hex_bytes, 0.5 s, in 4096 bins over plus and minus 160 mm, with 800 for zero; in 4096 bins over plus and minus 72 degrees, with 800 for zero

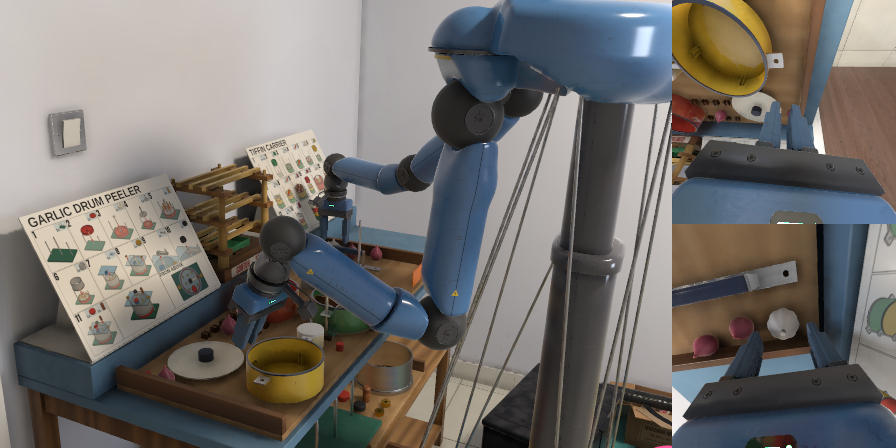R 13 638 1890, 1 100 0, -91 1 42, 62. L -148 545 1047, -32 92 23, -60 0 -80, 14. Base. Camera 1480, 1 30 95, 100 -3 0

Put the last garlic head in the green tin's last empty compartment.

80B80391A7F57FF800565800800800800800800D96800800800
